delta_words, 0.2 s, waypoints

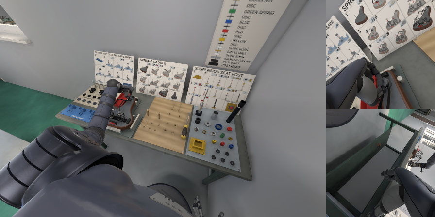R 235 746 -11, 52 30 80, -86 22 47, 96, tips 15 -12 123, 21 106 124, 4 106 125, -13 107 122, -28 104 102. L -260 587 632, 0 100 2, -17 2 -98, 0, tips 20 -43 102, 19 -53 107, 7 -45 63, -10 -43 56, -22 -41 51. Head 32 49. Camera 1449, 0 75 66, 100 0 0

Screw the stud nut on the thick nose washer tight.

R right 1 near 1 tipaway 0t500500500r500500500 L right 4 down 1 near 2 cw 10t501482487i505522483m500501501r500500500l500500500
